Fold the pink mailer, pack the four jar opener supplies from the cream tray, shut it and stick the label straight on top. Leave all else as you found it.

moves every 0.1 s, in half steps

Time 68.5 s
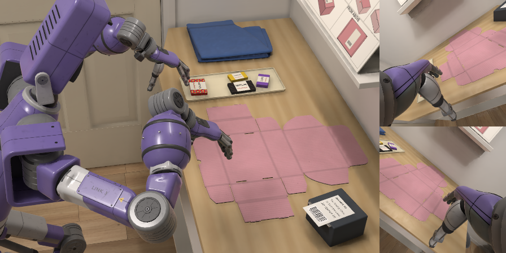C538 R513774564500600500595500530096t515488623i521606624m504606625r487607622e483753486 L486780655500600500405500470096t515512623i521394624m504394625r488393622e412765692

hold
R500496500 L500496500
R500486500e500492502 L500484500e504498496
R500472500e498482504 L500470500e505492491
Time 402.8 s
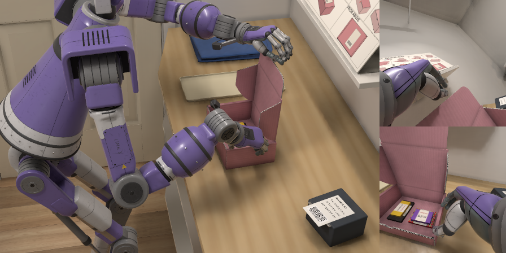C538 R544800605490588546599503517057t517510624i521582625m504583625r488583622e464786546 L570743634564553444460585535004t515463625i521443626m504444625r488443621e476746720

hold
Rt497502501
L502500502
Le498508496
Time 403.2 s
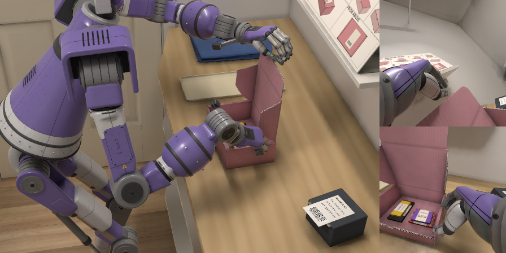C538 R544800605489588546599504517057t517511624i521582625m504583625r488583622e464786546 L570743634564553444460585535004t515463625i521443626m504444625r488443621e476746720

Rt496502500 Le497514492
Le497518492
Le497518490
Rt495502500 Le495520489
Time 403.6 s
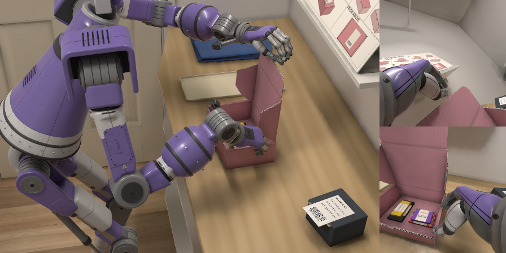C538 R544800605489588546599504517057t516511624i521582625m504583625r488583622e464786546 L570742634564553444460585535004t515463625i521443626m504444625r488443621e475750719

Le494522487
Le494528485
Rt495503500 Le494534479
Le493542471
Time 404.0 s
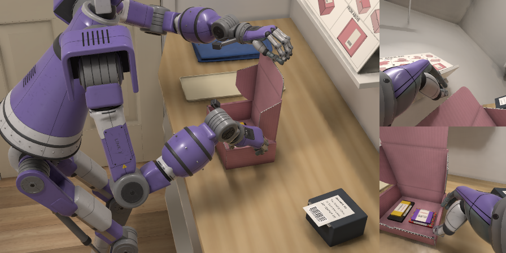C538 R544800605489588546599504517057t516511624i521582625m504583625r488583622e464786546 L570742634564553444460585535004t515463625i521443626m504444625r488443621e474756715

Rt494503500 Le491550459
L502502500e490560445
Le490564433
Le491562421
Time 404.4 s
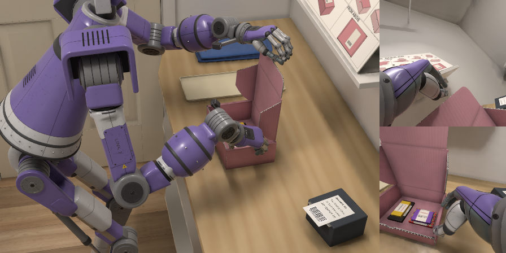C538 R544800605489588546599504516057t516511624i521583625m504583625r488583622e464786546 L569743634564553444460585535004t515463625i521443626m504444625r488443621e472767705

Le492558408
Le494550398
Rt494503500 Le499534418
hold
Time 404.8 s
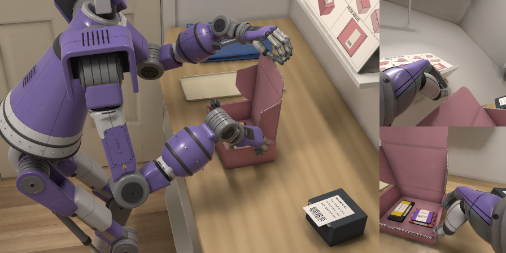C538 R544800605489588546599504516057t516511624i521583625m504583625r488583622e464786546 L570743634564553444460585535004t515463625i521443626m504444625r488443621e471778686

Ri500499500
Rt493503500
hold
Rt493504500
Ri500499501 L500506500
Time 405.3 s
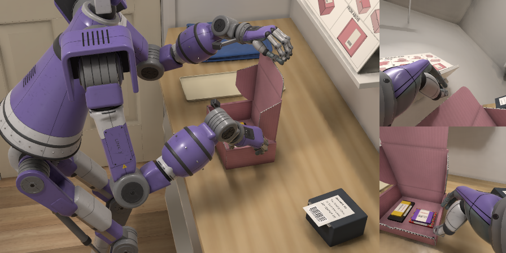C538 R544799605489588546599504516056t515511624i521582625m504583625r488583622e464786546 L570743634564553444460585535004t515463625i521443626m504444625r488443621e471778685

L496510500e491502509
L488510497498500498500e485504510
Rt493504500 L479508496e478510504
L475506495498500498500
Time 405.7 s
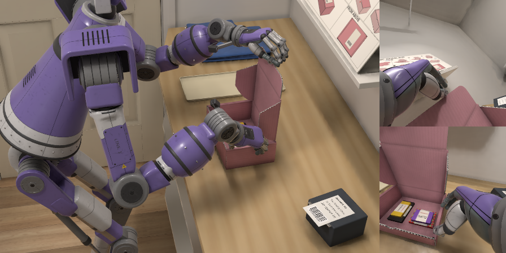C538 R544799605490588546599503516056t515511625i521581626m504583625r488583622e464786546 L567744634565552444461586534004t515462624i521443626m504444625r488443621e468779686

L475504495498500496500
Ri500500499 L477506495495502494500
L475510495493502493500t501502500
L469518493491500491500
